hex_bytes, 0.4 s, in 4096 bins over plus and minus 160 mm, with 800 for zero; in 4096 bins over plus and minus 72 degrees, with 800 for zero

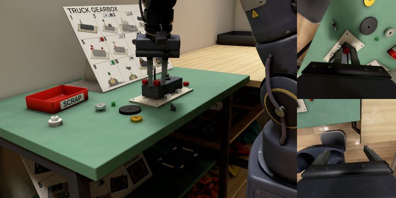R 383 46 946, 0 100 0, 62 0 78, 110. L 17 195 775, -4 98 20, -100 -5 4, 24. Camera 263, -1 31 95, 100 3 0

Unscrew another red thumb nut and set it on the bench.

8008008008008008000007FF803807804803DA6C8C
